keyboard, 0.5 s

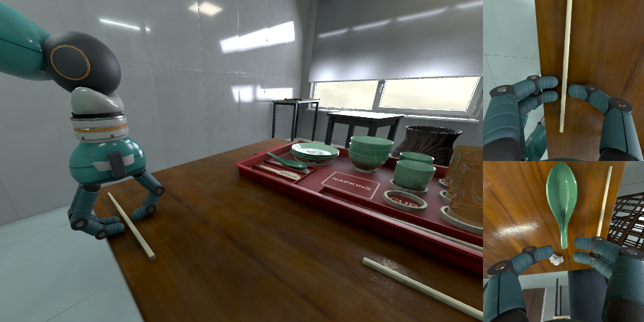R 812 147 103, 18 96 -23, 78 0 62, 27, tips 0 -23 129, 12 22 130, -12 21 130. L -188 205 248, 1 100 0, 70 0 72, 14, tips 0 15 129, 12 -16 131, -12 -15 131. Base. Head 0 21. Camera 955, 0 35 94, 100 0 0

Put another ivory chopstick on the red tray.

R> f38 w4 L> r1 x13 thumb 0 -4 0 index 0 6 0 middle 0 7 0
